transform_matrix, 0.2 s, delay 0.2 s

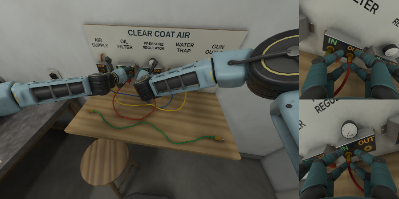R 630 55 142, 93 7 -36, -9 -91 -41, 23, tips 19 -20 131, 19 19 131, -19 8 131, -19 -10 131. L 642 163 143, 91 -20 -35, -4 -91 41, 23, tips 19 20 131, 19 -19 131, -19 -8 131, -19 10 130. Base. Head 4 45. Camera 135 7 460, 70 5 -71, 7 -100 0
right matrix: 0.352 -0.089 0.932 0.630 -0.410 -0.910 0.068 0.055 0.841 -0.406 -0.357 0.142; gripper: 0.023; thumb: 0.019 -0.020 0.131; index: 0.019 0.019 0.131; middle: -0.019 0.008 0.131; ring: -0.019 -0.010 0.131
left matrix: 0.405 -0.038 0.914 0.642 0.363 -0.910 -0.199 0.163 0.839 0.412 -0.355 0.143; gripper: 0.023; thumb: 0.019 0.020 0.131; index: 0.019 -0.019 0.131; middle: -0.019 -0.008 0.131; ring: -0.019 0.010 0.130
base: 0.000 0.000 0.000
head: 0.069 0.784

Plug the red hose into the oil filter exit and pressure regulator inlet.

right matrix: 0.352 -0.090 0.932 0.629 -0.409 -0.910 0.067 0.055 0.842 -0.405 -0.357 0.142; gripper: 0.030; thumb: 0.019 -0.024 0.131; index: 0.019 0.024 0.131; middle: -0.019 -0.013 0.112; ring: -0.019 0.011 0.113
left matrix: 0.401 -0.039 0.915 0.640 0.364 -0.910 -0.198 0.162 0.841 0.412 -0.351 0.142; gripper: 0.031; thumb: 0.019 0.025 0.131; index: 0.019 -0.024 0.132; middle: -0.019 0.013 0.112; ring: -0.019 -0.009 0.115
